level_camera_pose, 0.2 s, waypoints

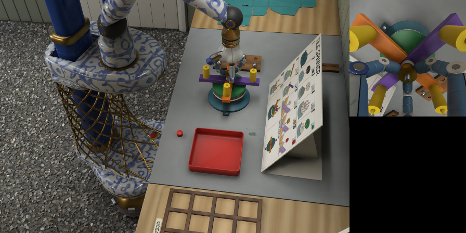R 119 1116 1215, -1 100 -1, -7 1 100, 26, tips 0 -22 131, 18 10 132, -18 10 132. Base. Camera 1228, -5 73 68, 100 7 0
R530779554499600499493501600026t500500500i500500500m500500500 B500500500

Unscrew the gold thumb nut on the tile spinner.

R530779554500600500448500585011t500506497i491494494m511496493
